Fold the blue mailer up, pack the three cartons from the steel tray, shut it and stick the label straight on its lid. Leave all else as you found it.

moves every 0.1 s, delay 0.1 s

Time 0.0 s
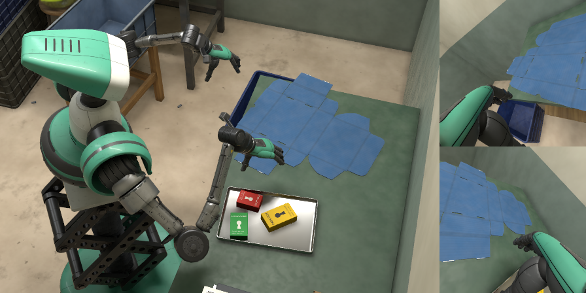C550 R523862531500600501592500538096t515488623i521606624m504606625r487607622l472604602e470858455 L493853625499600500408499462096t515512623i521394624m504394625r487393622l472396602e406843656

hold
B501502498
B502508492
B505517483
B507527474
B511535467
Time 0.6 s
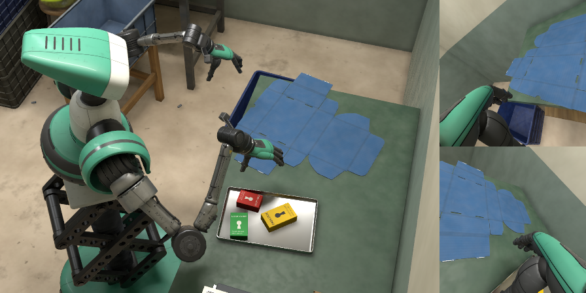C550 R523862531500600501594500535096t515488623i521606624m504606625r487607622l472604602e468858457 L495853625499600500406500465096t515512623i521394624m504394625r487393622l472396602e408843658

B513543459
B516549452
B517556445
L500500501 B520561440
B521565436
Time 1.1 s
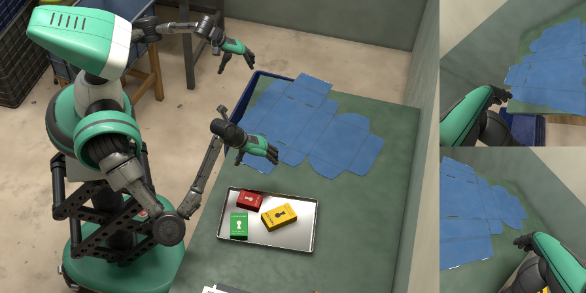C550 R519862535500600501598500520096t515488623i521606624m504606625r487607622l472604602e454858469 L507853633499600500402500480096t515512623i521394624m504394625r487393622l472396602e424843677

B523568433
B524571431
B525572429
B524572429
B524570430
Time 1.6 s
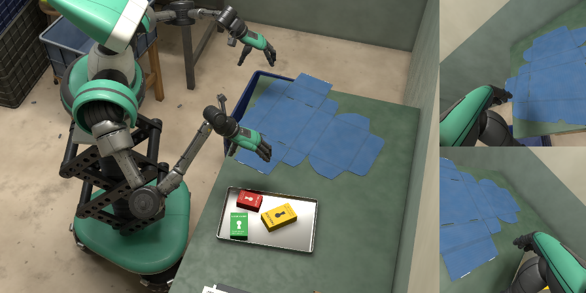C550 R514862542500600501600500496096t515488623i521606624m504606625r487607622l472604602e436858492 L526853639499600500400499504096t515512623i521394624m504394625r487393622l472396602e456843701

B523568432
B522565436
B519561440
B517556446
B515549452
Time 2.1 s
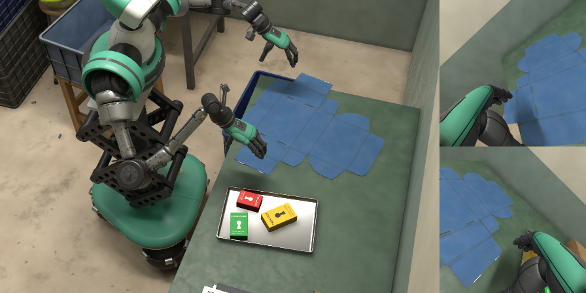C550 R512862548500600501596500474096t515488623i521606624m504606625r487607622l472604602e424858518 L545853641499600500404499526096t515512623i521394624m504394625r487393622l472396602e491843717

B513542459
B511534466
R499500498 B508526474
B505518483
B502509492
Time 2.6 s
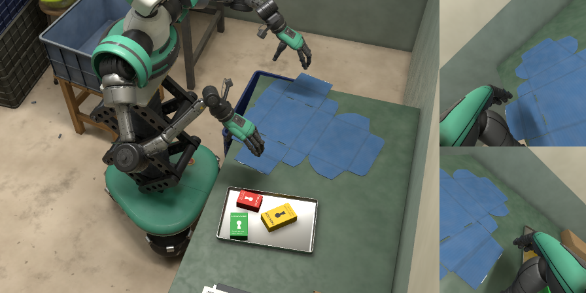C550 R511862552500600501592500462096t515488623i521606624m504606625r487607622l472604602e420858534 L556853640499600500408499538096t515512623i521394624m504394625r487393622l472396602e514843722

hold
hold
hold
hold
hold
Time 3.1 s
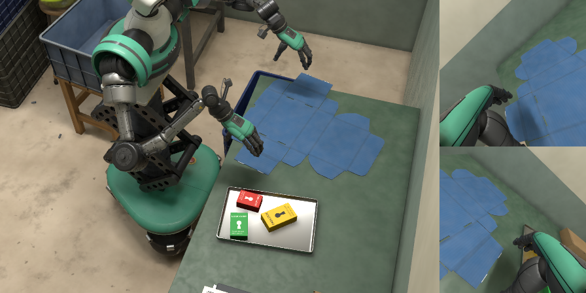C550 R510862552500600501592500461096t515488623i521606624m504606625r487607622l472604602e419858536 L556853639500600500408499539096t515512623i521394624m504394625r487393622l472396602e516843723

hold
hold
hold
R500498500 L500498500
R500491500e500494502 L500491500e497499496
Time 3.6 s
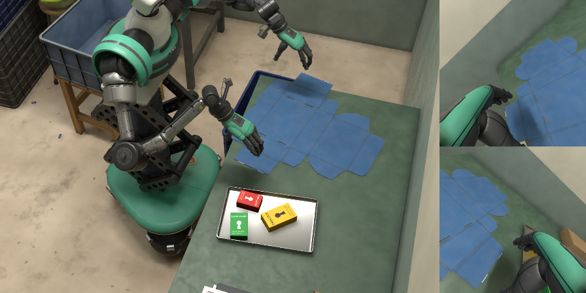C550 R511862552500600501592500461096t515488623i521606624m504606625r487607622l472604602e419858536 L556853639500600500408499539096t515512623i521394624m504394625r487393622l472396602e516843723

R499482501e499485504 L499481501e494494493
R499473500500500499500e499478505 L498473501500500499500e492487492
R498471501e501477505 L498471501500500499500e493484491
R499474500e501478505 L499475500e494484492
R501478500e500479505 L501478500e494484493
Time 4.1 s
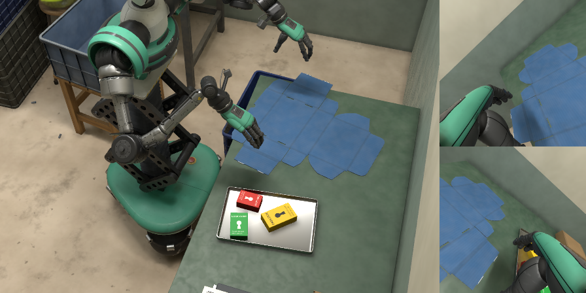C550 R510850552501600501592499461096t515488623i521606624m504606625r487607622l472604602e420851538 L556841640501600500408500539096t515512623i521394624m504394625r487393622l472396602e514839720

R501482500e499480505 L501482499e493485494
R501485500e498481506 L501484500e492487494
R500491500500500501500e496486506 L500492500500500501500e491493495
Re498494504 Le494499496
R500501500
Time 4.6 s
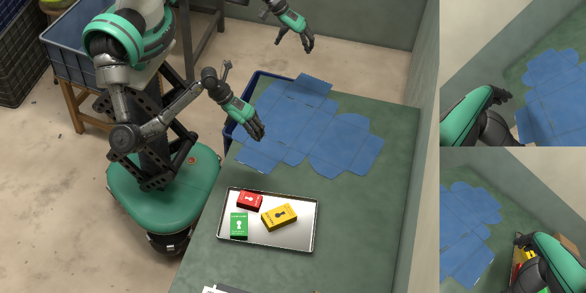C550 R511843552500600501592500461096t515488623i521606624m504606625r487607622l472604602e419841540 L556834639499600500408499539096t515512623i521394624m504394625r487393622l472396602e510832716

hold
hold
hold
Lt501500500i500499500
Lt520488503i501493497m500496500r500499500
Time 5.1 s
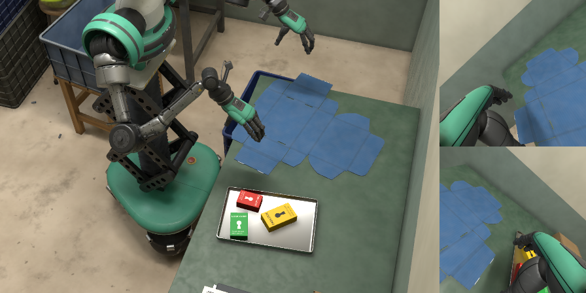C550 R511843552500600501592500461096t515488623i521606624m504606625r487607622l472604602e419841541 L556835639499600500408499539096t515512623i521394624m504394625r487393622l472396602e510833716

Lt550458495i502483492m500486497r499491497l499498499
Lt559429477i504468479m500466488r498484494l495492495
Lt535411458i505470478m500466485r496471483l491486489
Lt495421455m500471482l490485486
L500499500t478451471r497485489l493490490
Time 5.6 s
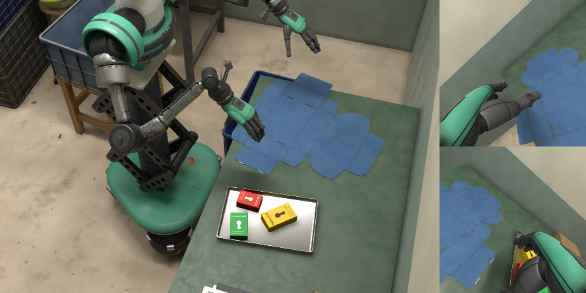C550 R511843552500600501592500461096t515488623i521606624m504606625r487607622l472604602e419841541 L556835639499600500408499539055t581431594i525365606m504359613r485370611l465386595e510833716

Li501495495m500491491r498490491
Lt490493497i500496496r499493493l498497496
Rt501500500i500501500 Li500497496l499498497
Rt520512503i501507497m500504500r500501500 Lt497499500i500497496l499498497
Rt550542495i502517492m500514497r499509497l499502499 Ll500498497
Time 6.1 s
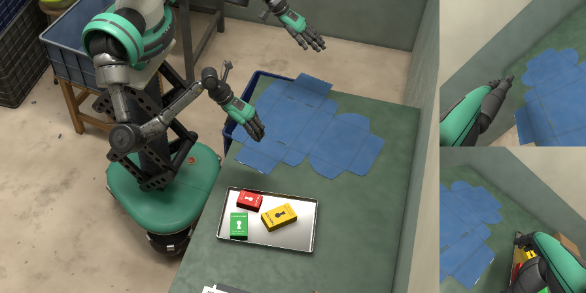C550 R511843552500600501592500461096t516488623i521606624m504606625r487607622l472604602e419841541 L556835639499600500408499539029t556397575i526359600m504346602r482356598l460379588e510833716

Rt559572477i504532479m500534488r498516493l495508495 Li500497496
Rt535589458i505530478m500534485r496530483l491514489
Rt494579455m501529482l490515486 Li500497496
Ri502509491r497520484l493510490
Ri501505495m500508491r498509490
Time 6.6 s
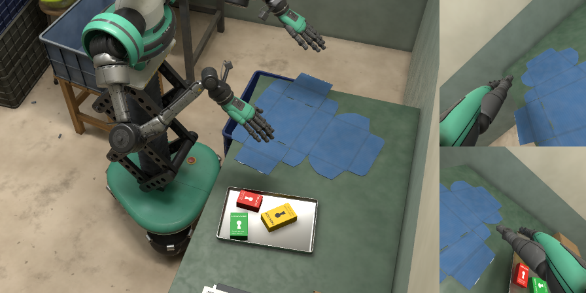C550 R511843552500600501592500461037t570591582i526638604m504648608r484638606l463618591e419841541 L556834639499600500408499539029t555396575i526359600m504346602r482355598l461379588e510833716

Rt491507497i500504496r499505494l498503496 Li501497496
R500502500i500503496l499502497 L501503501501501500500
R501511502500498502500t497501500i500503496m500501499r500501499l500502497 L507514505502505501500
R504524503501496504500t500500499i500504495 L515530511503510503500
R508540506502494507500t500501499i501504495 L526550518504517506500i500497496
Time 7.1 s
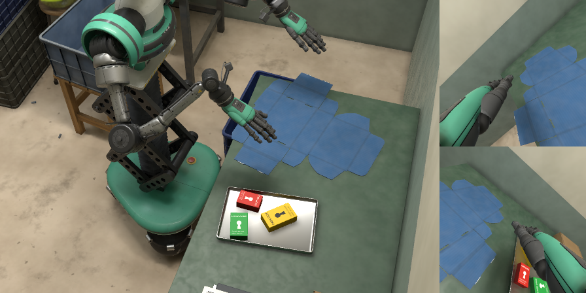C550 R511846552499600501593502463029t555604575i526641600m504653601r482645598l461621588e419841541 L558838641499600502410498543029t555396575i527358599m504346602r482355598l461379588e509833717

R511552508503492509500 L535566523506522508500
R512558508503491511500 L541573524507525508500
R511557507503491510500t499500500i500502497 L541571523506524508500i500498497
R509545506502493508500 L534557517505519506500
R506531504502495505500i500502497 L524540511503513503500i500497496
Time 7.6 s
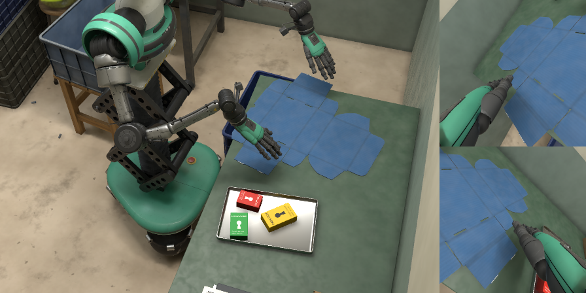C550 R516872556482598504595519476029t555604574i527643598m504653602r482645597l461621588e421846545 L575870652487598515433480572029t555396575i526358599m504346602r482355598l461379588e506836721

R503514502501498502500i500502498 L512519505501507501500
R500505501 L504506502i501497496
Rl499502497 Li501498498
Ri500502498
Ri500501499 Li500498497
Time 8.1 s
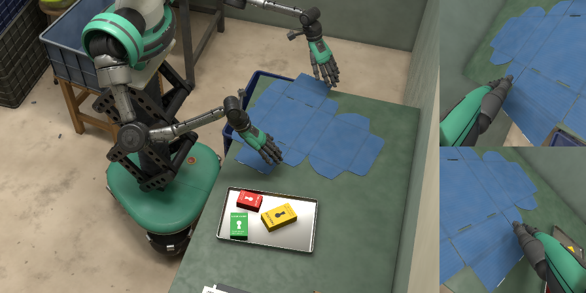C550 R516878557478597505595522479030t555604574i527645596m504653602r482645597l461621588e423847547 L579878655486598518440478577030t555396575i527357597m504346602r482355598l461379588e508835717

Li500498498
R500501500 L500501500i500500499
R501508500 L500508500i500501501
R501516499 L501516499
R502524499 L501524499
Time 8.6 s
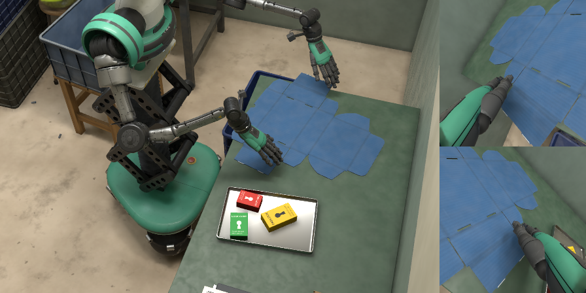C550 R517880556479598505595522479031t555604574i527645595m504653602r482645597l461621588e422847548 L579880655487598517440478577030t555396575i527356596m504346602r482355598l461379588e507836717

R502526498 L502525499
R500519500 L500520500
R496510502 L497511502
R490503507m500499501 L490503506
R484501510500499500500m501499502 L483500510
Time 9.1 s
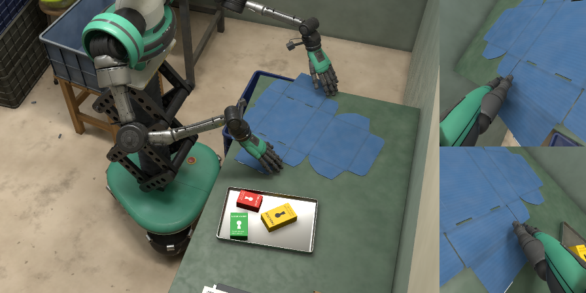C550 R517889556479598505595522479031t555604574i527645595m504655600r482645597l461621588e421849549 L579889655486598518440478577030t555396575i527356597m504346601r482355598l461379588e506838715

R481501509500498501500 L474500513500498500500
R480500506500496501500 L466500514500496500500
R479500502500494501500 L456500515500494500500
R477500499500492501500 L447500515500492501500m501501501
R477501495500491501500m501497503 L442500514500491501500
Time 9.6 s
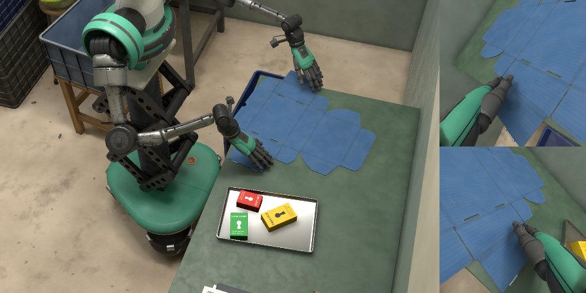C550 R507889559479598503596521485032t555604574i527645595m504655600r482645597l461621588e412849547 L563889661487598516435479573030t555396575i527356597m504346601r482355598l461379588e498841729

R477501494501490501500m500497504 L442500512500490501500
R480501494501490501500m500496504 L448500510501491501500
R484501495500491501500m500495505 L457500508501492501500l499498497
R490501496500494501500m501495505 L471501506500494501500e490491516
R494501498m501495505 L484501503500496501500
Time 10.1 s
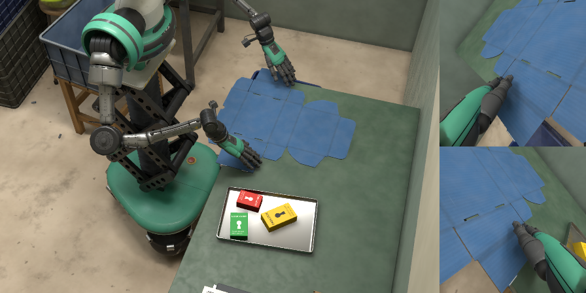C550 R497889556479598499598521501031t555604574i527645595m504654601r482645597l461621588e402845543 L537889665484598514425479563030t555396575i527356597m504346602r482355598l461379587e485839746

R497501499m500495505 L493500501
Rm500495506
Rm500496505
Rm500496505 Lm500501501
Rm500495505
R502497499 L503497500
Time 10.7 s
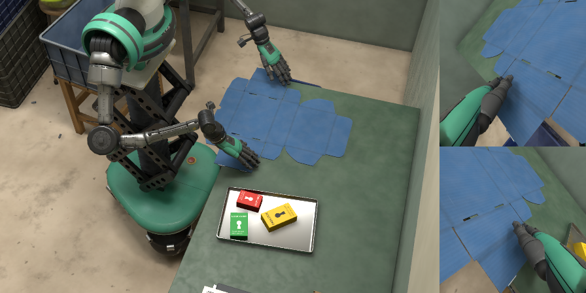C550 R496889556479598499598521502031t555604574i527645595m505654601r482645597l460621588e400844542 L534889666483598514424478561030t555396575i527356597m504346601r482355598l460379588e483837749

R505491499m500495506 L506491499m500501502
R507486499 L510485499500501500500m500501501
R506483501m500500501 L512481499m499500500
R499483507500495499500m500503496 L515484505496502501500m500500499
R488487516500486497500m500504495 L517489512491502501500m500499499
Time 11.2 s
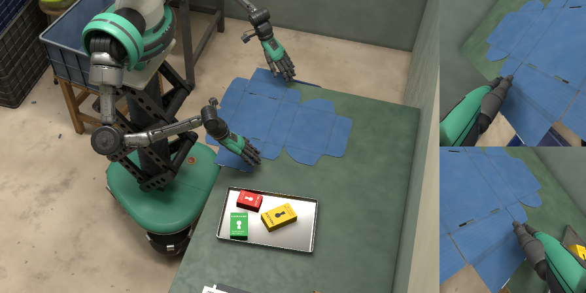C550 R498884556478598499598522502029t555604574i527645595m505650606r482645597l460621588e403844541 L538883666483598514424478562030t555396575i527356597m504347603r482355598l460379588e486837748

R479492525501479496500 L517494514487501501500
R475496532501475496500 L515496510484499502500
R475500539502474496500 L512497504481497506500
R475503545502475496500 L511497499477495511500
R476507553503476496500l500502497 L509496496474493516500
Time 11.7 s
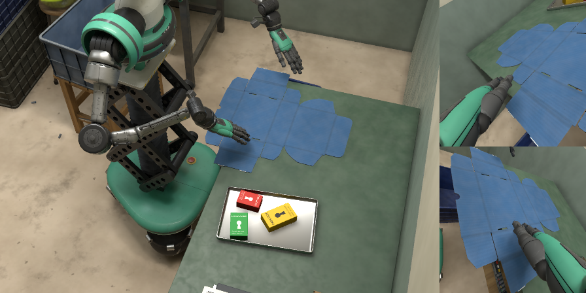C550 R488881571487599494591515539031t555604574i527645595m505653602r482645597l460621587e394839539 L545881669478597488425491565030t555396575i527356597m504346602r482355598l460379587e482831754

R476508559503477496500 L508494495471491520500
R479509558503479497500 L507492494471491523500
R482509551503481497500 L508489493472491526500
R489511535502487498500 L508488493476491527500
R494512518501493499500 L509486494481492527500
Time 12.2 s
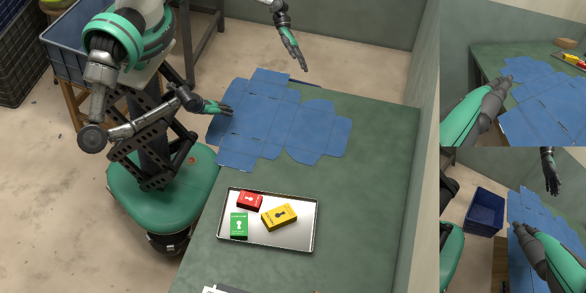C550 R477885598495600495571507570031t555604574i527645595m505653602r482645597l461621588e390842542 L549875665453565441418492557030t555396575i527356597m504346602r482355598l460379587e479840750

R499513505500497499500 L510485495485494527500
R500515500 L512484496488496527500
R501515498499498498500 L514486496490497529500
R502513497498496496500 L516487497490498530500l500497497
R503510496496494494500 L518489496489497531500
